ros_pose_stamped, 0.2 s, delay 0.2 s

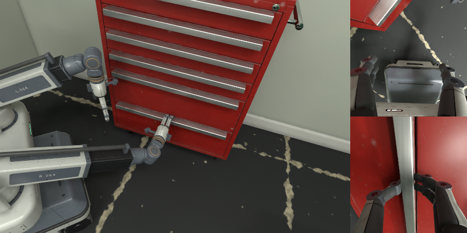R 750 -26 178, 71 70 -11, 8 8 99, 13, tips 0 -13 144, 12 16 146, -12 16 145. L 454 63 304, 0 0 -100, 0 -100 0, 126, tips 0 75 145, 12 -74 147, -12 -74 147. Camera 345 -708 1032, 37 59 -72, 88 -46 9
right_pose: {position: {x: 0.7504, y: -0.0260, z: 0.1777}, orientation: {x: 0.289, y: 0.687, z: 0.615, w: 0.256}}
right_gripper: {position: 0.0127}
right_thumb: {thumb_x: 0.0000, thumb_y: -0.0134, thumb_z: 0.1439}
right_index: {index_x: 0.0115, index_y: 0.0164, index_z: 0.1456}
right_middle: {middle_x: -0.0115, middle_y: 0.0164, middle_z: 0.1454}
left_pose: {position: {x: 0.4539, y: 0.0629, z: 0.3038}, orientation: {x: -1.000, y: 0.000, z: 0.001, w: 0.000}}
left_gripper: {position: 0.1261}
left_thumb: {thumb_x: 0.0000, thumb_y: 0.0751, thumb_z: 0.1454}
left_index: {index_x: 0.0115, index_y: -0.0741, index_z: 0.1465}
left_middle: {middle_x: -0.0115, middle_y: -0.0741, middle_z: 0.1465}

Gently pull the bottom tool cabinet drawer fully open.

right_pose: {position: {x: 0.7421, y: -0.0351, z: 0.1767}, orientation: {x: 0.292, y: 0.695, z: 0.606, w: 0.253}}
right_gripper: {position: 0.0000}
right_thumb: {thumb_x: 0.0000, thumb_y: 0.0260, thumb_z: 0.1154}
right_index: {index_x: 0.0115, index_y: -0.0189, index_z: 0.1261}
right_middle: {middle_x: -0.0115, middle_y: -0.0187, middle_z: 0.1259}
left_pose: {position: {x: 0.4540, y: 0.0632, z: 0.3036}, orientation: {x: -1.000, y: 0.000, z: 0.000, w: 0.000}}
